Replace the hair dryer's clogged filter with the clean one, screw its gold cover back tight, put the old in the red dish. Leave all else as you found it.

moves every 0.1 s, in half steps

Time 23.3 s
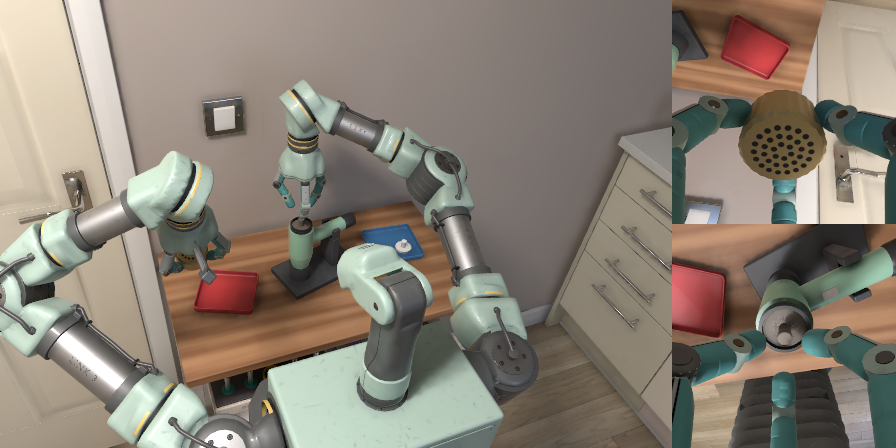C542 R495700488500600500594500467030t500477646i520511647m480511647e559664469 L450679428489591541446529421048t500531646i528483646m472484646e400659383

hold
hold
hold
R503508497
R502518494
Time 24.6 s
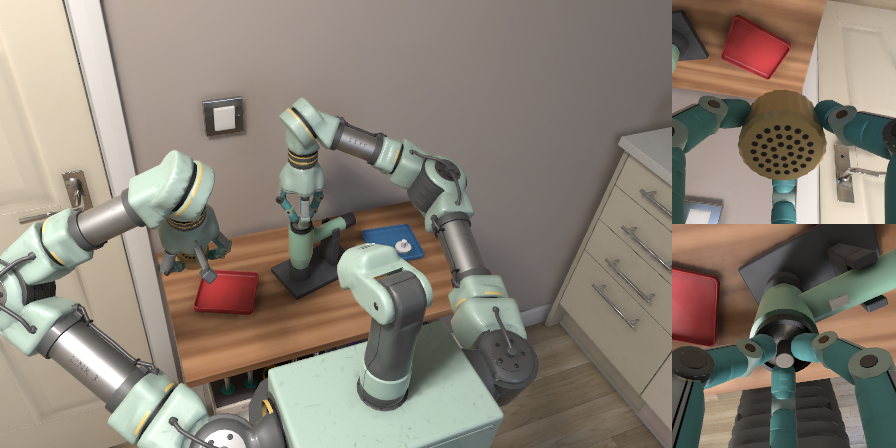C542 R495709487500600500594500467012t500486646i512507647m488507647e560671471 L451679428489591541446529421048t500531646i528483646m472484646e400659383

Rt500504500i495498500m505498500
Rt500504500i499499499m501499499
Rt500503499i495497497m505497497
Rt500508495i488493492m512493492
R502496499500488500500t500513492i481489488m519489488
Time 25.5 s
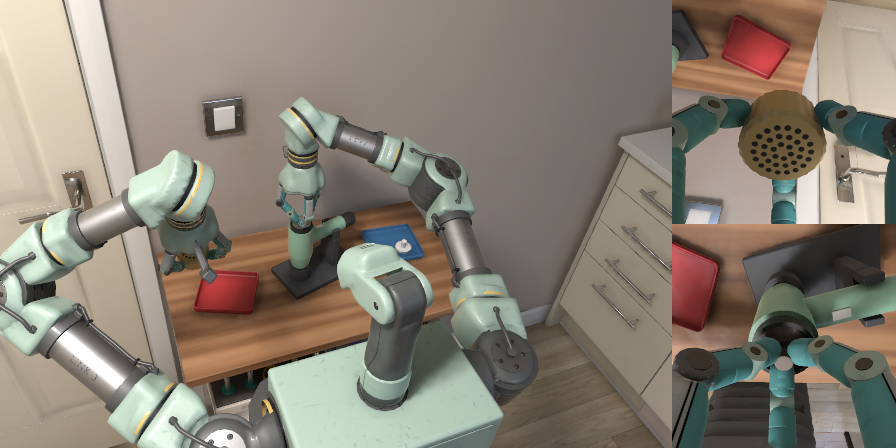C542 R495709487500600500600500492006t500489645i508507646m489504646e560669471 L451679428489591541446529421048t500531646i528483646m472484646e400659383

R502490499500420500500i483488489e495488497
R502490499500420500500i485487489m520493488
R501490498500420500500
R501490496500420500500m521495488
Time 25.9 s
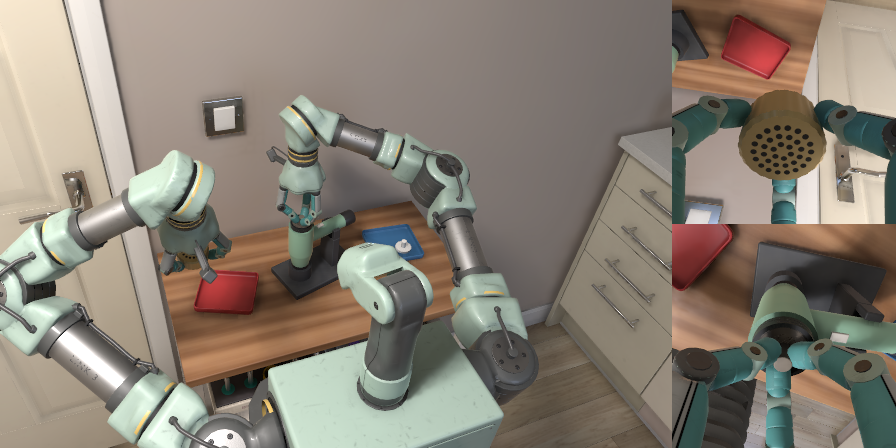C542 R495708487501600500593500536006t500489645i506508645m488502646e561667470 L451679428489591541446529421048t500531646i528483646m472484646e400659383

R501490496500420500500i487485489m522497488
R503488497500418500500i489484490m523498488
R502488499499418502500
R502488499499418502500i490482490m523500489
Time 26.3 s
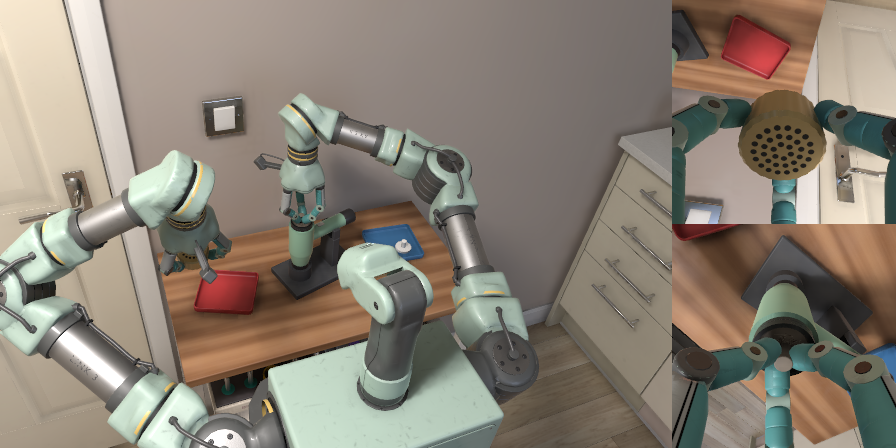C542 R495707487500600500568500574005t500489645i506509645m490500645e561664469 L451679428489591541446529421048t500531646i528483646m472484646e400659383

R502488499499420502500
R503486497500430500500t499513493i490479489m521502490
R503486497500444500500t499513493i489478488m519504491
R503486497500466500500t499513493i489477488m518506492
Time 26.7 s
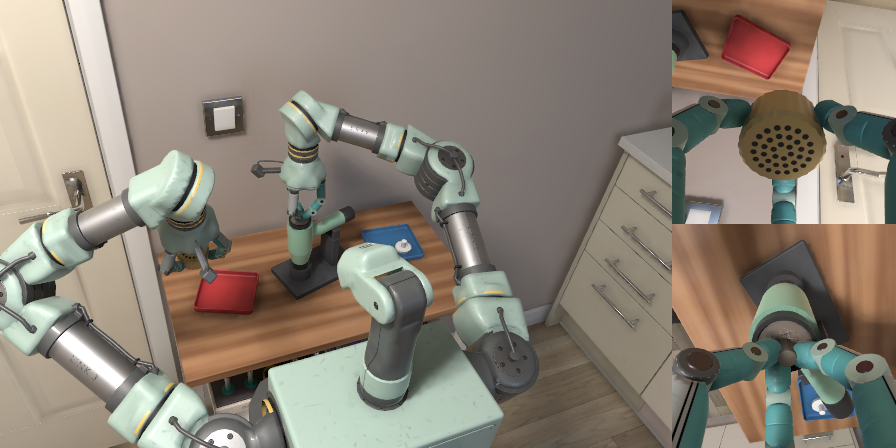C542 R495705487500600500536500593004t500490645i508510646m493499644e561661468 L451679428489591541446529421048t500531646i528483646m472484646e400659383

R502486499500482500500
R502488499t499512493i489476487m517507493
hold
hold
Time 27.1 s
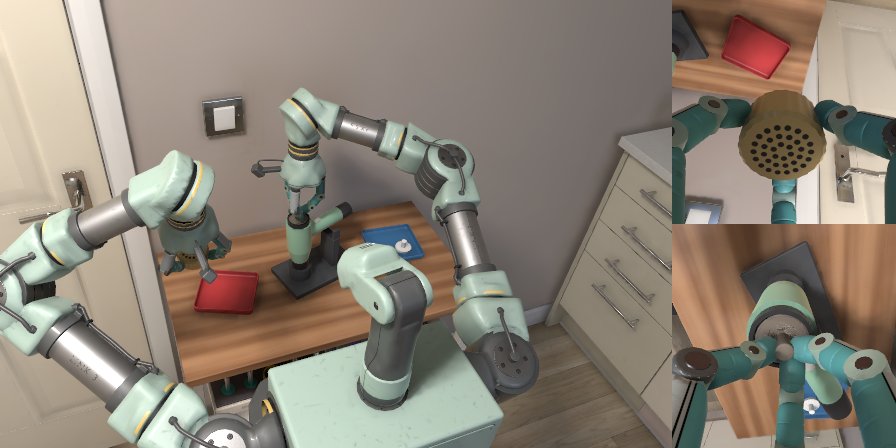C542 R495704487500600500531500595005t500488646i511506647m501507642e561659468 L451679428489591541446529421048t500531646i528483646m472484646e400659383

Rt499515492i485481487m508489492
hold
hold
Rt499515492m506492494
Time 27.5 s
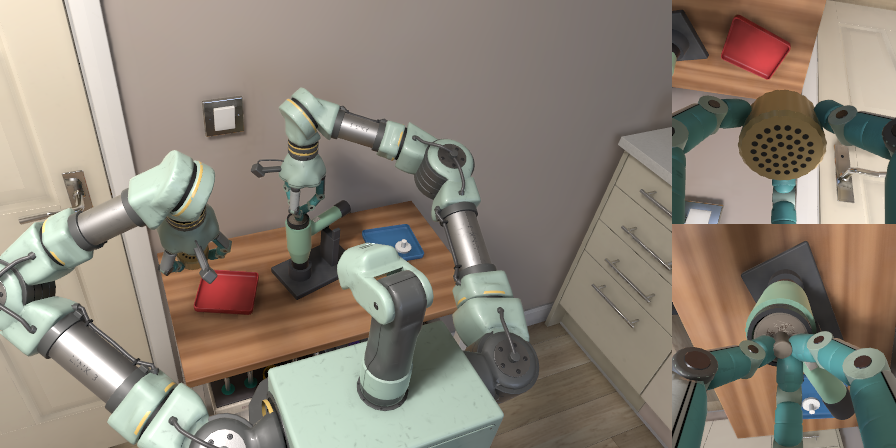C542 R495704487500600500531500595004t500487646i511504647m501504642e561659468 L451679428489591541446529421048t500531646i528483646m472484646e400659383

hold
R502500499
R506506502e498516506
R507512504
R511516507
R509514505
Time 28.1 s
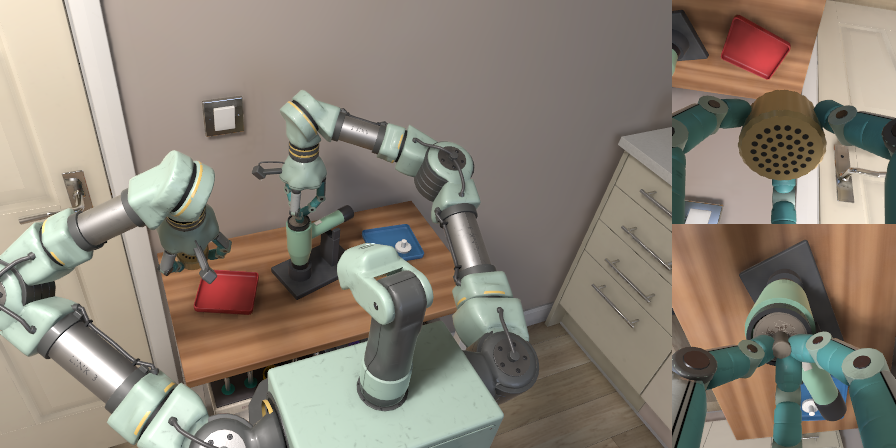C542 R495706488500600500531500595003t500486646i511504647m500504642e562661468 L451679428489591541446529421048t500531646i528483646m472484646e400659383

R507512504
R506508502i486484488
R504508501
R504506499t500508496i492492495m504496497
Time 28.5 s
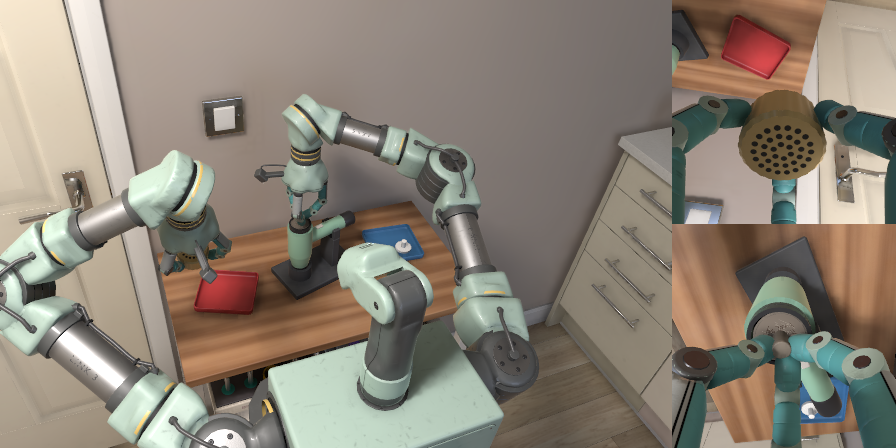C542 R496708489500600499531500595003t500486647i511504647m500503642e563663469 L451679428489591541446529421048t500531646i528483646m472484646e400659383

Rt500499500i499500500m501500500
R502500499502502501500t500498500i501501500m498501500
Rt500498500i503501500m497502500
R502500499500502500500t500497500i503501500m496502500
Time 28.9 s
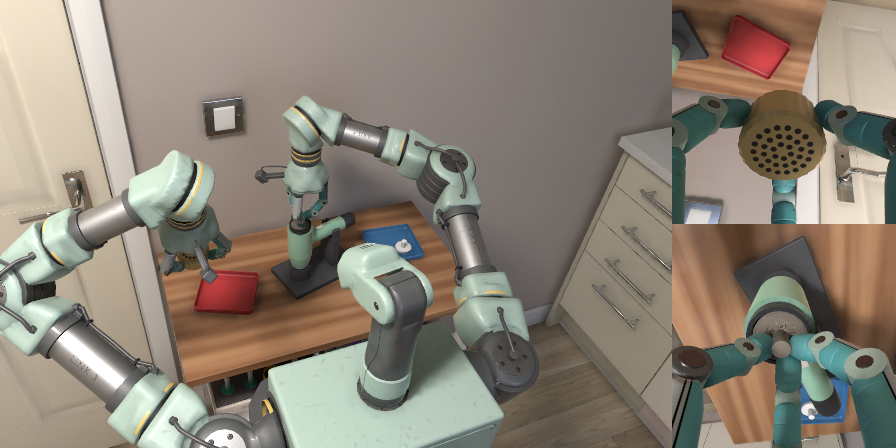C542 R496709489500600500532500595007t500483647i512506647m499504642e563663469 L451679428489591541446529421048t500531646i528483646m472484646e400659383

Rt500492500i508504500m489505502
R501498496t500492500i508506500m486506504
R498498493t500497500i506505500m487505504
R494498490i502503500m491503503 Lt501479491m525514488
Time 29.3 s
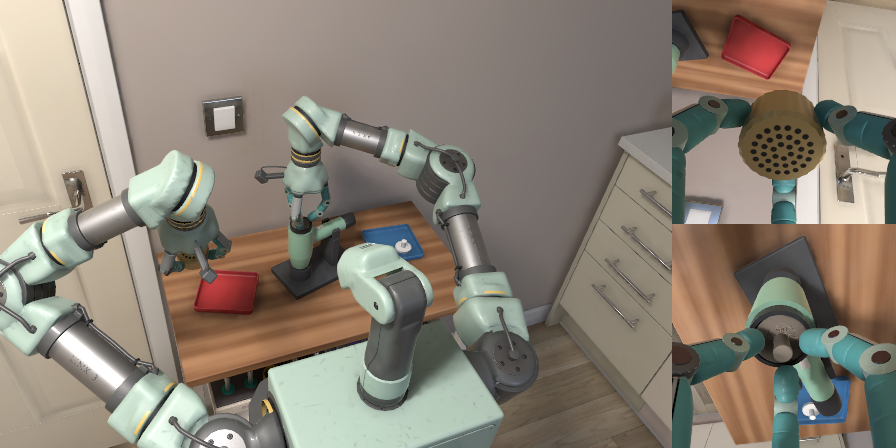C542 R496709489500600500532500595026t500476647i520511647m486510645e563664469 L451679428489591541446529421048t500531646i528483646m472484646e400659383

R492498490
R492498492m497501501
hold
hold
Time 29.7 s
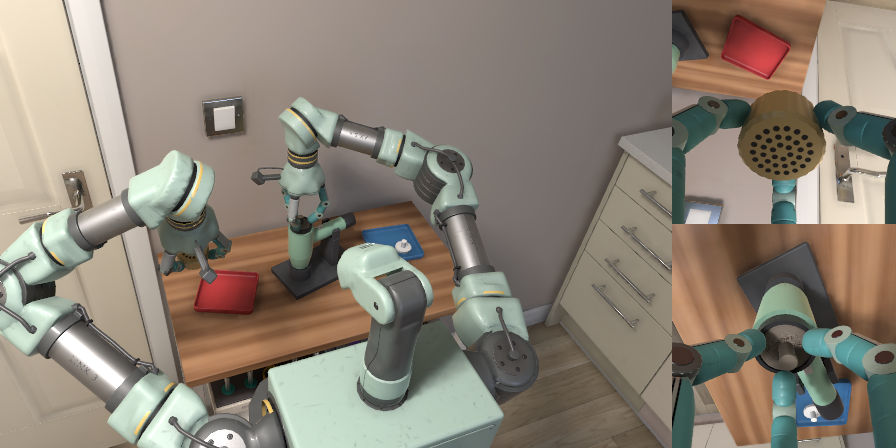C542 R494709487500600500532500595029t500477647i520512647m481511647e561664469 L451679428489591541446529421048t500531646i528483646m472484646e400659383

hold
Rm499500500
hold
Rt500505500i496498500m504498500
R503498497t500506500i495497500m505497500
R505498497t500506500i495497500
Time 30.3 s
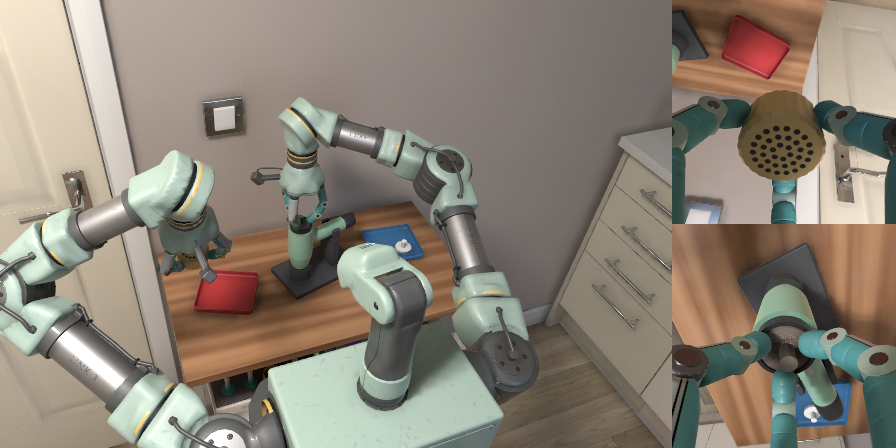C542 R494709487500600500532500595021t500482647i517510647m484509647e561664469 L451679428489591541446529421048t500531646i528483646m472484646e400659383

Rt500506500i495497500m505497500
Rt500506500i495497500m505497500
Rt500506500i495497500m505497500
Rt500506500i494497500m505497500
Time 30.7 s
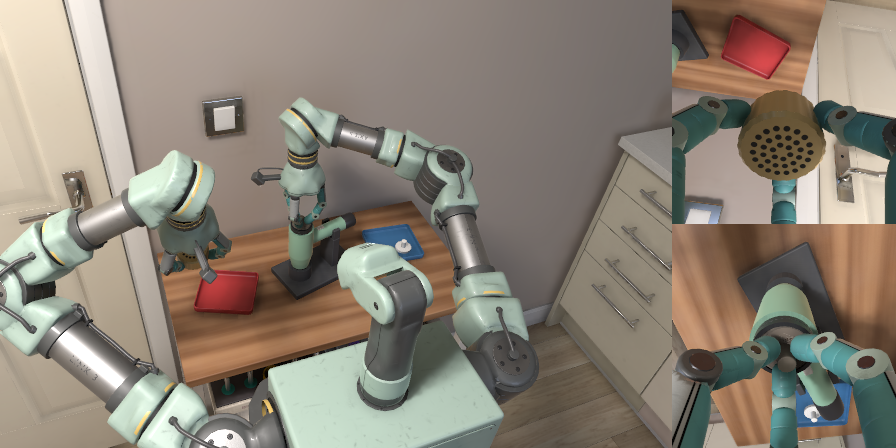C542 R495709487500600500532500595009t500489647i512507648m489507647e562664469 L451679428489591541446529421048t500531646i528483646m472484646e400659383

Rt500506499i498499499m505497499
Rt500503498i495497497m504497497
Rt500506496i490494494m509495494
Rt500508495i487492492m511493493
Rt500507496i490494494m509495495
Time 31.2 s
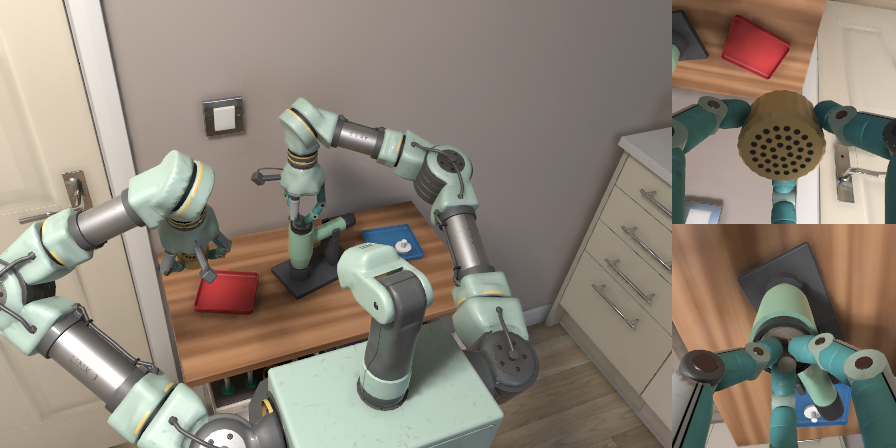C542 R495709487500600500532500595007t500490646i511506647m490506647e562664469 L451679428489591541446529421048t500531646i528483646m472484646e400659383

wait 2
Lt501480492i474516487
hold
R503496497500502500500
hold
Rt500508496i489494494m510495494
hold
R502498499m511495494
R502498499500502500500
hold
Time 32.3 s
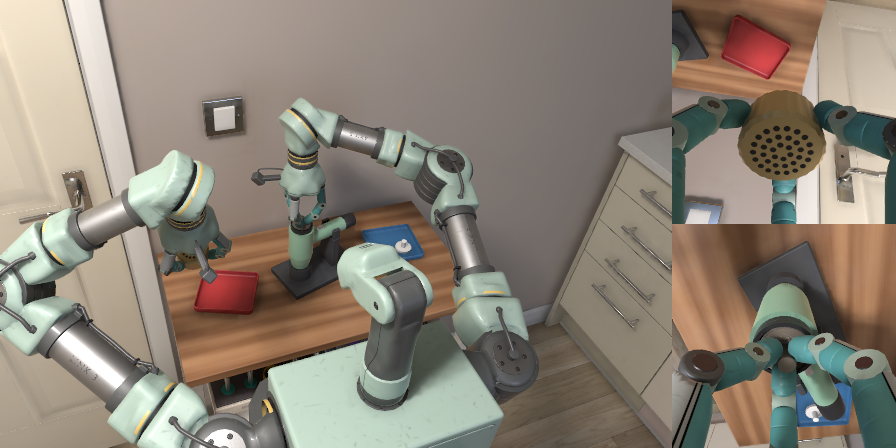C542 R495709487501600500533500594006t500490646i511506647m490506646e562664469 L451679428489591541446529421048t500531646i528483646m472484646e400659383

R502500499
hold
Ri488494493
Rm511494494
Lt501480492i473517487m525513489
Rt500509495
Ri487493493m512494493
hold
R502500499t500511494i484491490m515492491
R502502499t500512493i483491489m516491490
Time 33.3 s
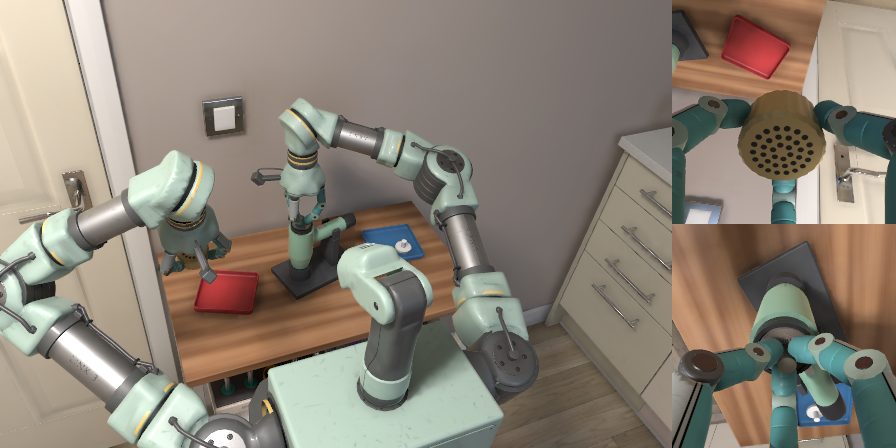C542 R495709487501600500534500594006t500491646i511506647m490506646e561664469 L451679428489591541446529421048t500531646i528483646m472484646e400659383

hold
R502504499t500512494
R503506497
hold
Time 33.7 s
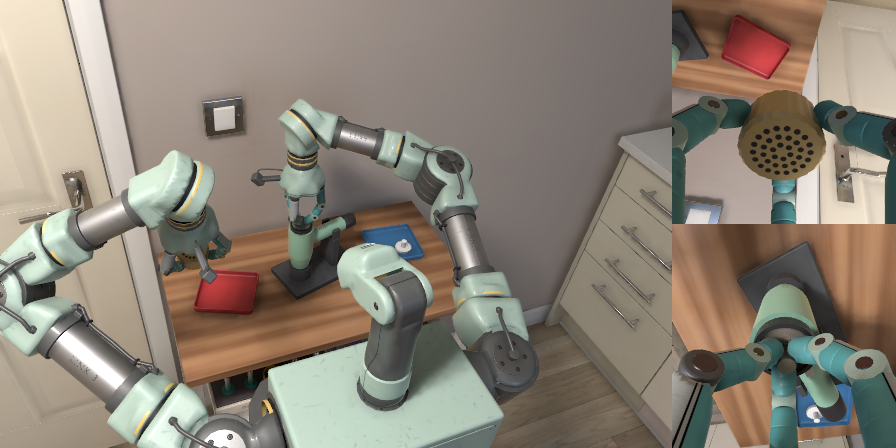C542 R495710487501600500534500594005t500491646i510506646m490506646e561664469 L451679428489591541446529421048t500531646i528483646m472484646e400659383

R502506499
R502504499
hold
hold
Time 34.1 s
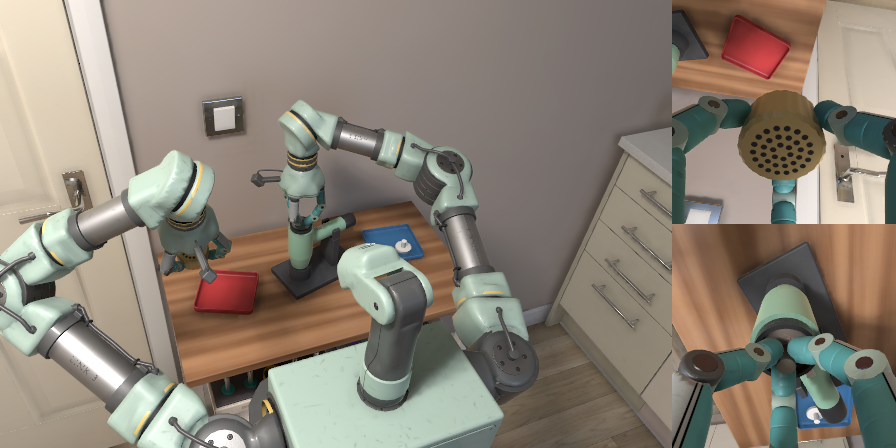C542 R495710487501600500534500594005t500491646i510506646m490505646e562664470 L451679428489591541446529421048t500531646i528483646m472484646e400659383

R504498499
R504496499
R504492499
R502488499
R502484499
R503482497 Lt501480492i474516487m524513489
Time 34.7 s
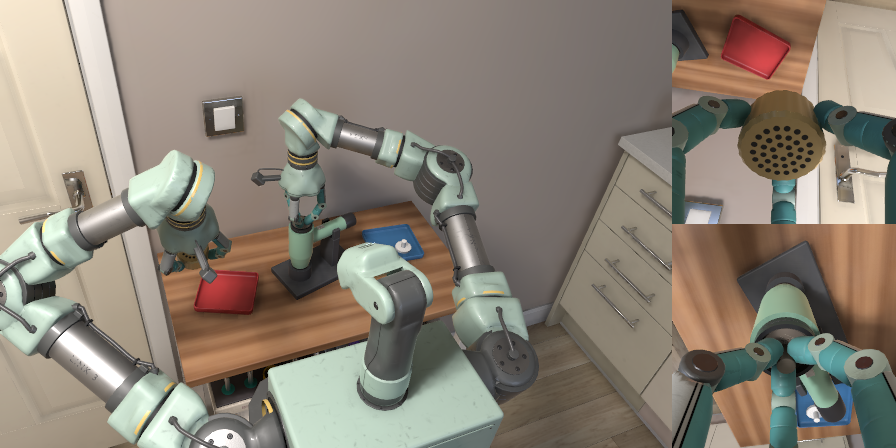C542 R495709488501600499534500594006t500491646i510506646m490505646e562664469 L451679428489591541446529421048t500531646i528483646m472484646e400659383

R503480497
R503480497
R502478499
R502480499
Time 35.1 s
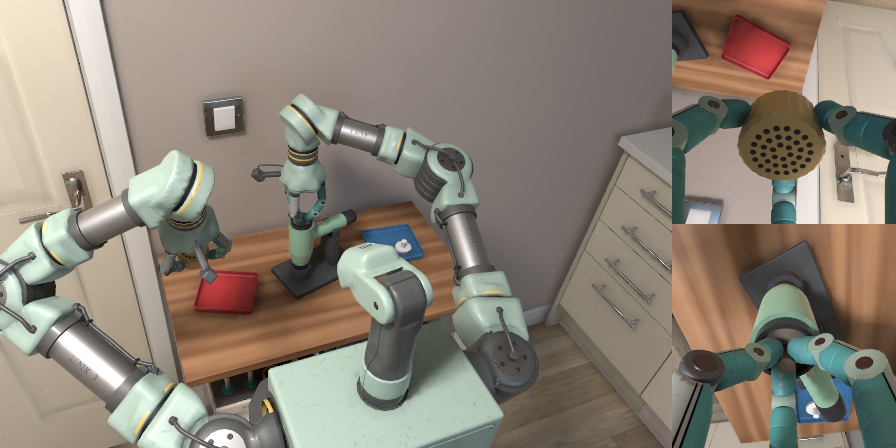C542 R495707487501600500534500594006t500491646i510506646m490505646e561662469 L451679428489591541446529421048t500531646i528483646m472484646e400659383

hold
hold
hold
hold
R503500497502502501500i484491490m517492489
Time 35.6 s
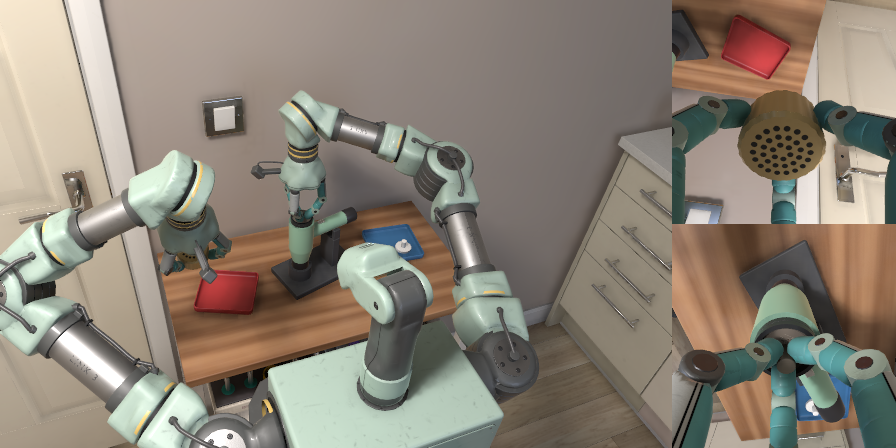C542 R495705487501600500534500594006t500491646i510506646m490505646e561661468 L451679428489591541446529421048t500531646i528483646m472484646e400659383

R503502497502506501500
R503506497500512500500
R502508499499520502500
R501510498499532502500
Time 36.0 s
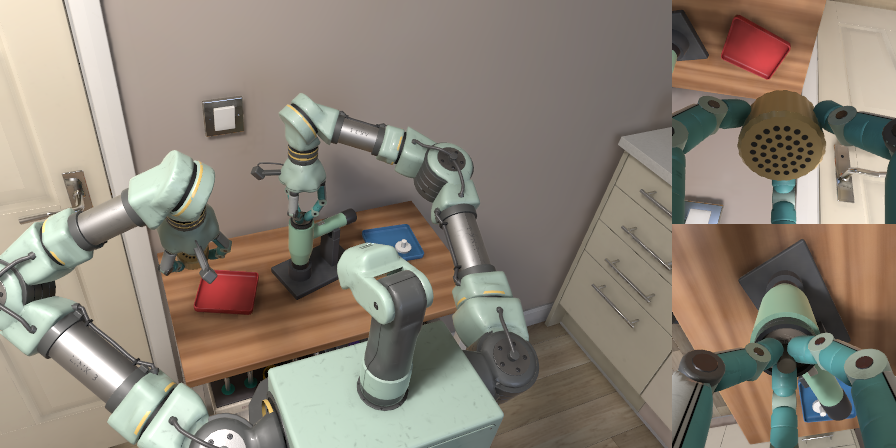C542 R495707487500600500541500591006t500491646i511506646m491506646e561662469 L451679428489591541446529421048t500531646i528483646m472484646e400659383

R501510498500542500500
R501506498500548500500
R502502499500550500500
R502500499500550500500i482493490m515490490
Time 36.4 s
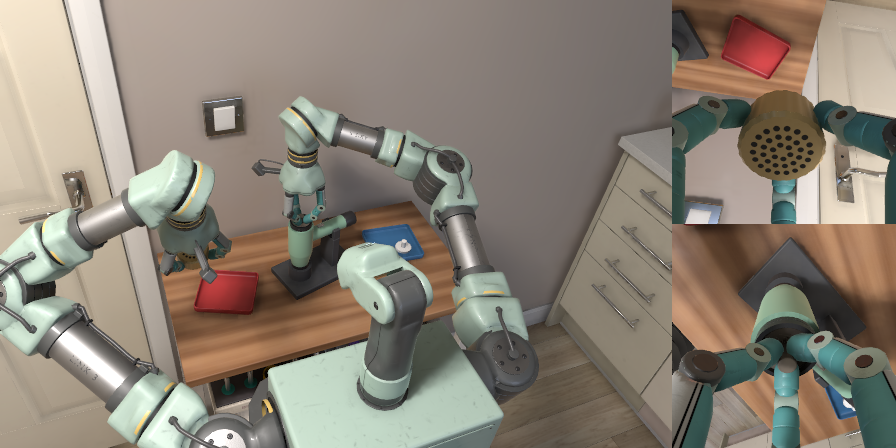C542 R495709488500600500563500577006t500491646i512504646m492507646e561664469 L451679428489591541446529421048t500531646i528483646m472484646e400659383

R502498499500550500500e493520504
R502498499500552500500
R501496498500552500500i480496490m513488490
R502496499500550500500
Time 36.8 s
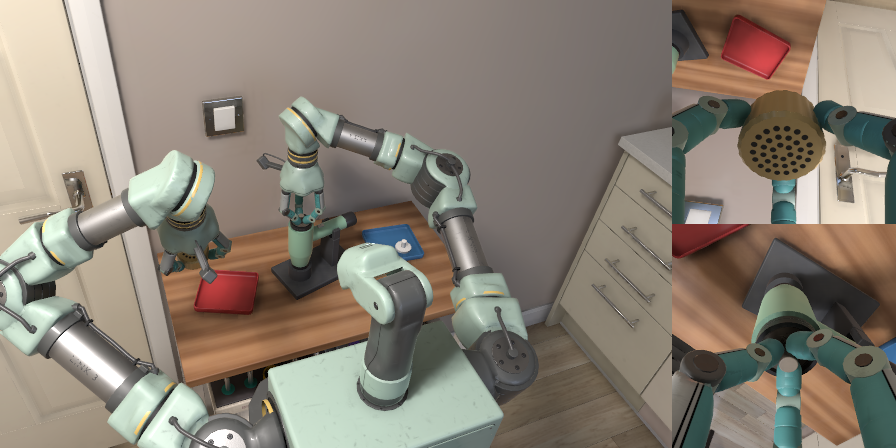C542 R494709488500600500583500556006t500491646i513503647m493509646e561666470 L451679428489591541446529421048t500531646i528483646m472484646e400659383

R503496497500544500500i479498490m512486491
R503496497500532500500
Rm511484491
Rt501511494i478499490m511484490
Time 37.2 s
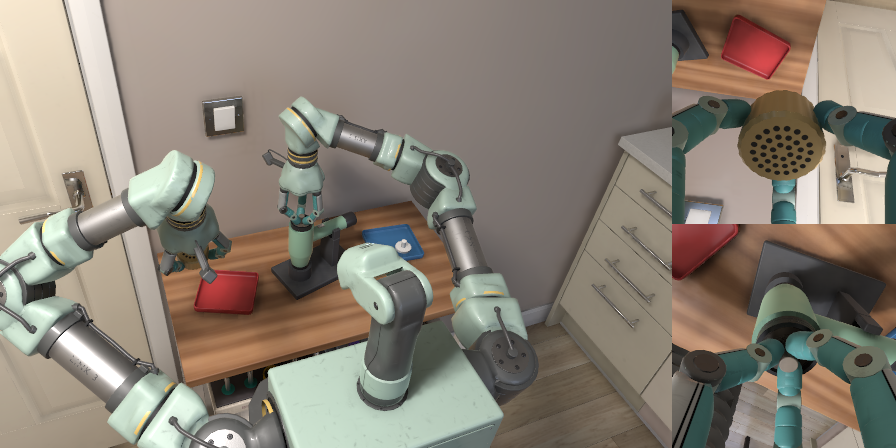C542 R495709488500600500591500542006t500491646i513503647m493509646e561667470 L451679428489591541446529421048t500531646i528483646m472484646e400659383

hold
Rt501511494i478500490m510483490
hold
R503496497500496500500t501511494i477501489m510482490 L506502500499502502500
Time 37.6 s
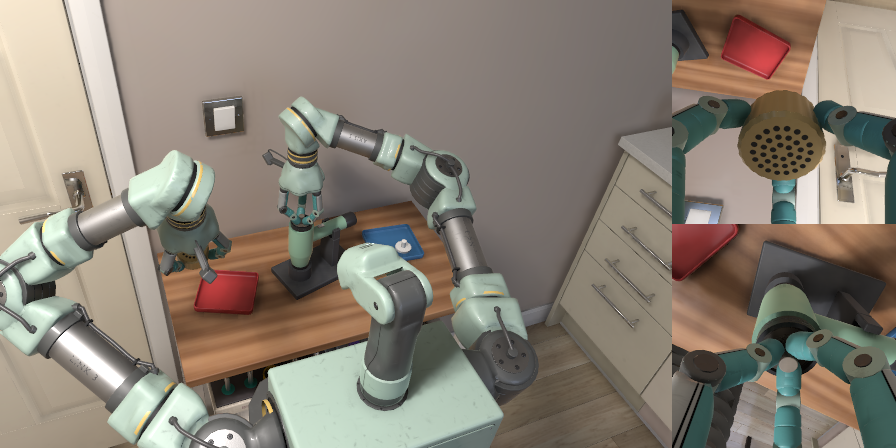C542 R495709488500600500591500541006t500491646i512503647m493508646e561667470 L451679428489591541446529421048t500531646i528483646m472484646e400659383

R503498497500488500500 L512508503498506501500
R503498497500476500500 L519520507495512505500
R502500499499464502500 L527532514492520506500
R502500499499456502500 L538546521487528509500
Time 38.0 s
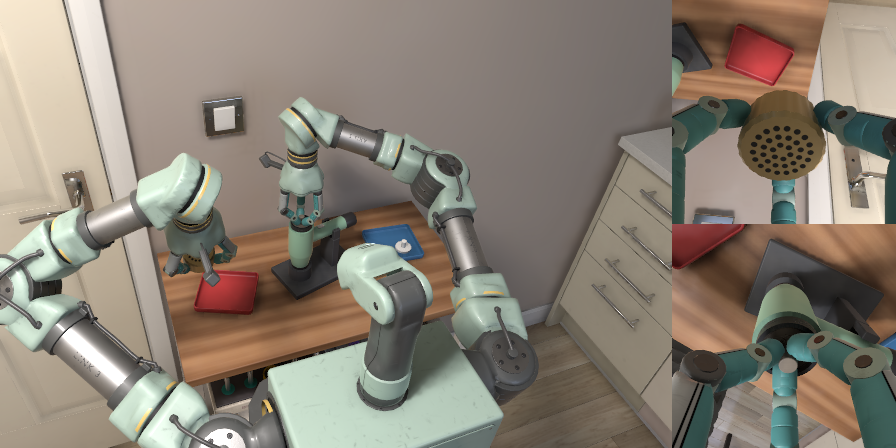C542 R494709488500600500584500554005t500491646i512505647m491506646e561667470 L453683430489592539440525424048t500531646i528483646m472484646e401660386

R503502497500452500500 L547560525485534510500
R503502497500452500500 L556570530485540510500
R501502496500454500500t501507496i480496489m516494491 L560578533487544511500
R503502497500464500500t500506497i490486492m516502493 L560582533487546509500
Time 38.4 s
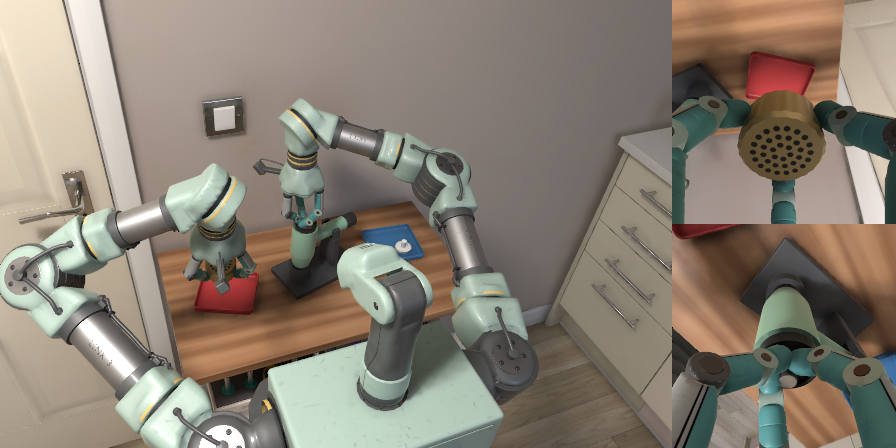C542 R494710487500600500567500574000t500498643i502510644m490494643e561666470 L462695435492594533423515438048t500531646i528483646m472484646e405665395

R502500499500478500500i491486492 L560586533487548509500
L560588531487548509500
Rm517502493 L558588532489548510500
Ri490487492 L556588532488548507500
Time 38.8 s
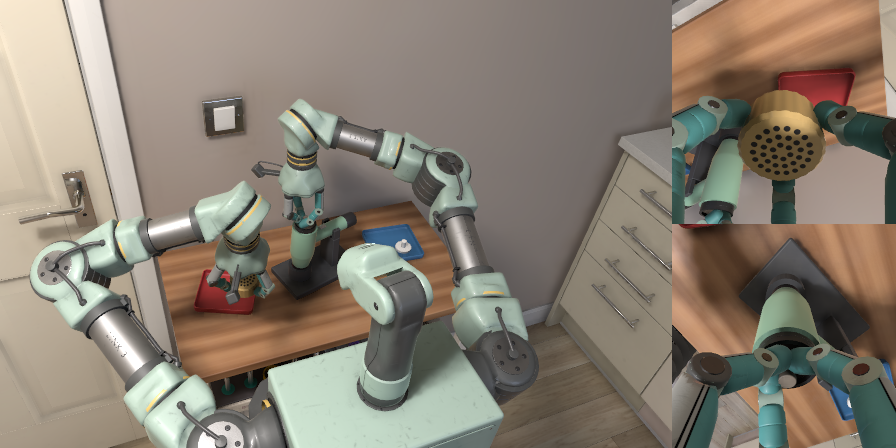C542 R494710487500600500562500578000t500498643i503509644m490494644e561665470 L471710440495596528409507460048t500531646i528483646m472484646e410673405

Rt500493503i507497502m505509503 L552588529486548507500
L548588528482546505500
Rt500494503m507508502 L545588525479546507500
Rt500499501i498495499m508508499 L541588524478544506500
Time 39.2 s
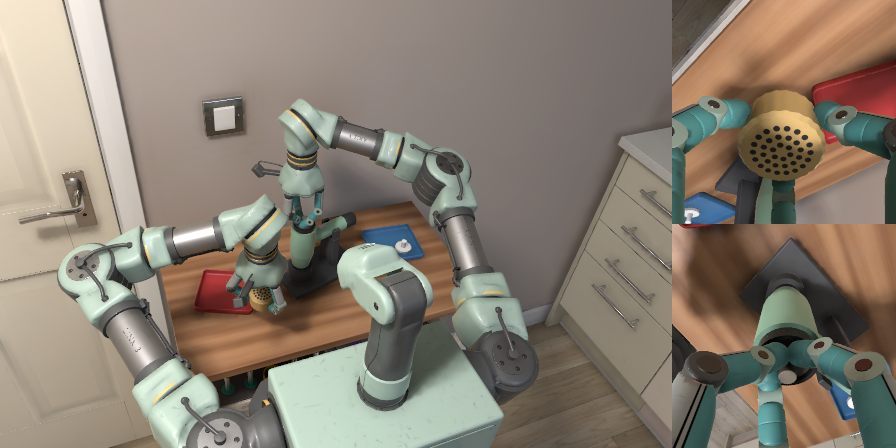C542 R494710487500600499562500578003t500495644i508507646m489494646e561665470 L479724444497598519401500485048t500531646i528483646m472484646e415682412

Rt500504498i491492494m514504494 L538588521476544504500
Rt500508495i485489490m520501490 L530586519477542502500
Ri487490491 L523582514479540501500
Rt500496503i502499501m505509501 L518574511482536499500
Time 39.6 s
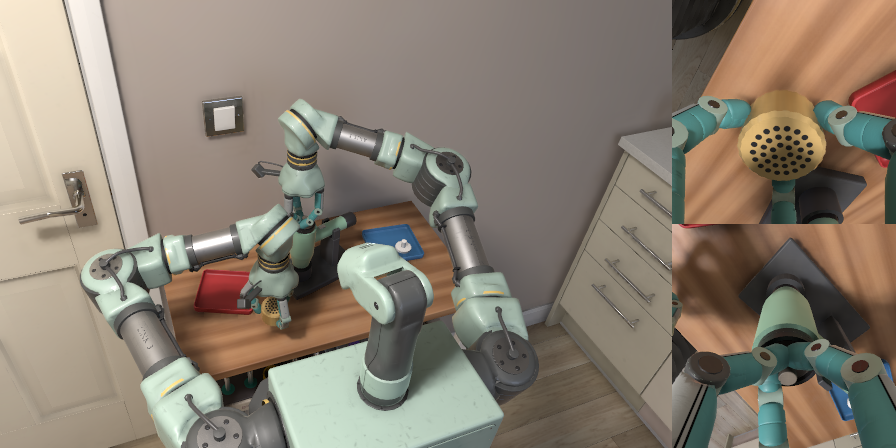C542 R494710487500600499562500578000t500497643i506506645m490493645e561665470 L484739447499600506400498508048t500531646i528483646m472484646e420689417

Rt500500501i496495497m511506497 L513564506484532500500
Rt500505497i490492493m517503493 L508552502488524499500
Rt500508495i487490491m521500490 L504542501
L502530501498508499500
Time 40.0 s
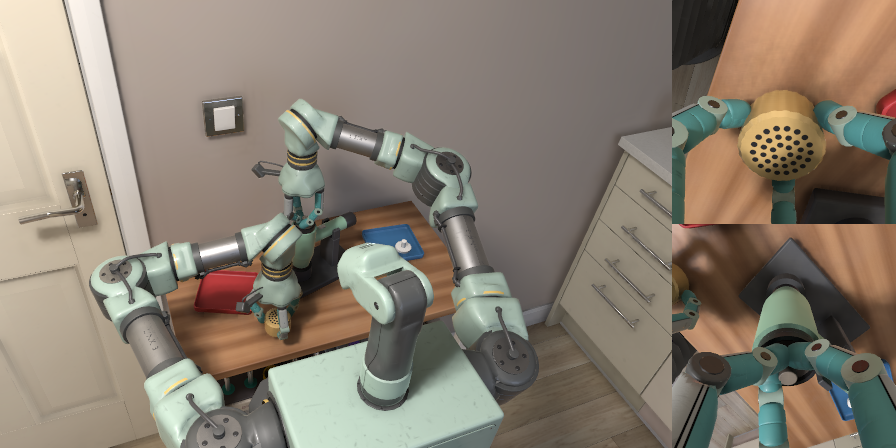C542 R494710487500600499562500578000t500497644i506506645m490494645e561665470 L485748448500600499402500521048t500531646i528483646m472484646e422695418

hold
hold
Lt501480492i473516486
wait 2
L501500498
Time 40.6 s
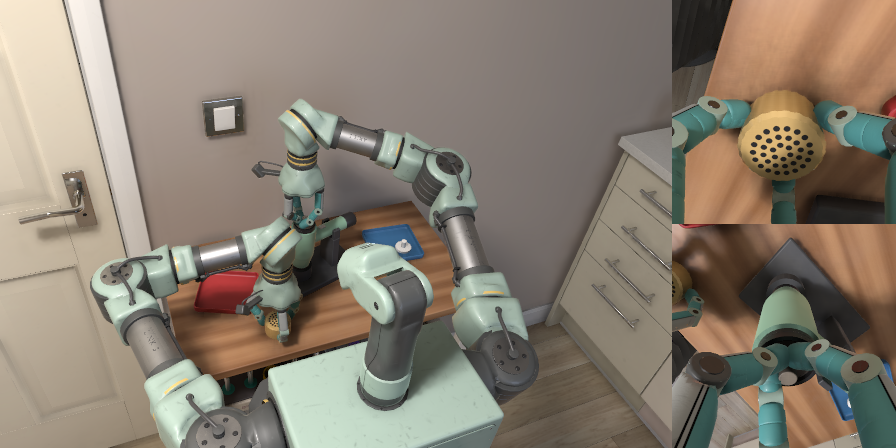C542 R494710487500600499562500578000t500497644i505506645m490494645e561665470 L485749448500600499403500522048t500531646i528483646m472484646e422696418

L501504498
L501506498
L502508499
L502510499
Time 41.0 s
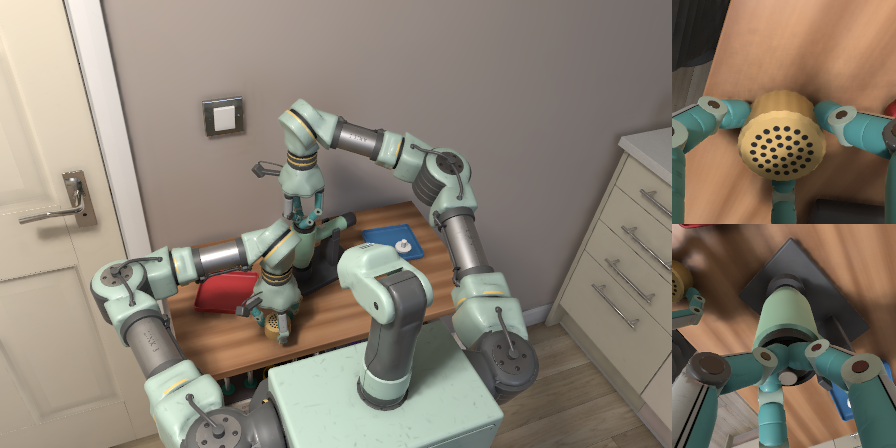C542 R494710487500600499562500578000t500497644i505506645m490494645e561665470 L485750448500600500403500522048t500531646i528483646m472484646e422697418

L502510499
L501510498
R502496499 L501498498t501480492i474515487m523513489
hold
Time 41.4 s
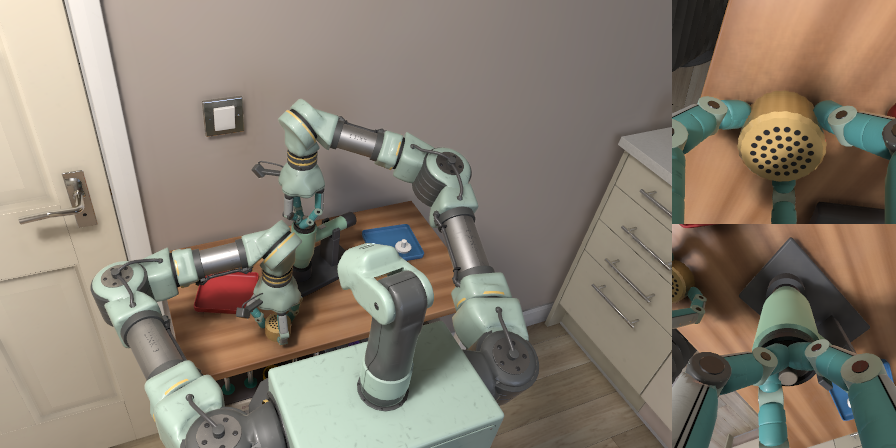C542 R494710487500600499562500578000t500497644i505506645m490494645e561665470 L485751448500600500403500522048t500531646i528483646m472484646e422698418

hold
Lt501481492i473517486
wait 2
Rt500505497i489490492m516497491 Lt501482494i476515489m522511491
Rt500499500i497495498m508502497 L501496498t500492498i489507496m510505497
Rt500494502i505500501m499507501 Lt500501500i500500501m500500501
Rt500485502i512504501m492512501 L501494498t500502500i501499500m499499500
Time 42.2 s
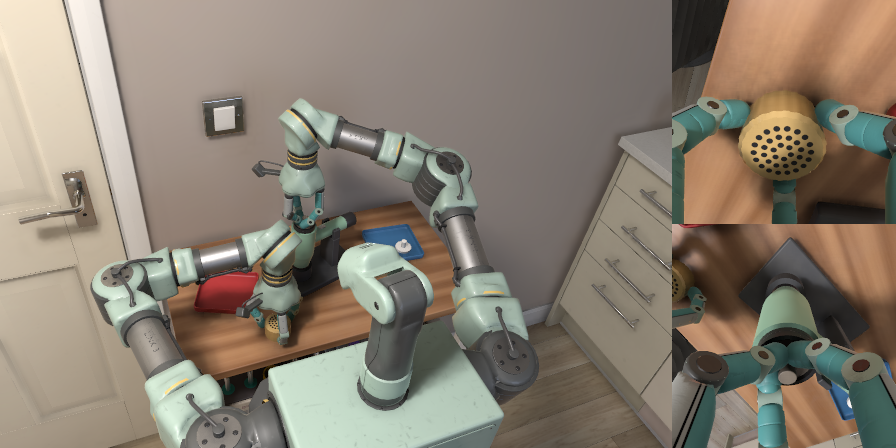C542 R494710487500600499562500578004t500494644i508506646m488495645e561665470 L485751448500600500403500522051t500533646i529482646m470483647e422697418

Rt500482502i513506501m489514501 L502482499t500503500i502499500m498499500
R501496498i510505501 L502466499500498500500t500503499i503498499m497498499
R501494496t500493501m496509501 L502450499503500497500t500509500i509496500m492495500
R501494496m499505501 L501442498510504492500t500517500i515492500m485491500
